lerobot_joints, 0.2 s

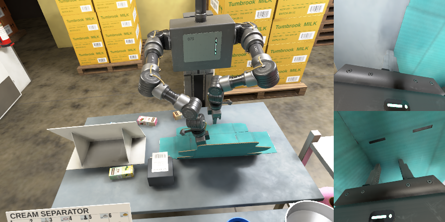R joints 82 8 -108 76 -59 2 68, 550 -36 796, 0 21 -98, -100 0 0, 49. L joints 83 3 -115 115 -69 -14 110, 343 54 792, -4 0 -100, 100 0 -4, 0. Torso joints 731. Base. Camera 1298 -145 1685, -77 -7 -63, -1 100 -9
{"right_j1.pos": 82.4, "right_j2.pos": 8.3, "right_j3.pos": -108.1, "right_j4.pos": 75.7, "right_j5.pos": -58.5, "right_j6.pos": 1.9, "right_j7.pos": 68.0, "right_grip.pos": 45, "left_j1.pos": 83.4, "left_j2.pos": 3.2, "left_j3.pos": -114.8, "left_j4.pos": 115.1, "left_j5.pos": -69.0, "left_j6.pos": -14.1, "left_j7.pos": 110.3, "left_grip.pos": 0, "t1.pos": 731.2, "forward.pos": 0.0, "left.pos": 0.0, "turn_left.pos": 0.0}

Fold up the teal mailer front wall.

{"right_j1.pos": 81.1, "right_j2.pos": 7.9, "right_j3.pos": -108.8, "right_j4.pos": 74.1, "right_j5.pos": -57.4, "right_j6.pos": 1.7, "right_j7.pos": 67.0, "right_grip.pos": 45, "left_j1.pos": 83.8, "left_j2.pos": 3.6, "left_j3.pos": -114.5, "left_j4.pos": 114.5, "left_j5.pos": -68.9, "left_j6.pos": -13.5, "left_j7.pos": 109.3, "left_grip.pos": 0, "t1.pos": 730.1, "forward.pos": 0.1, "left.pos": 0.0, "turn_left.pos": 0.0}
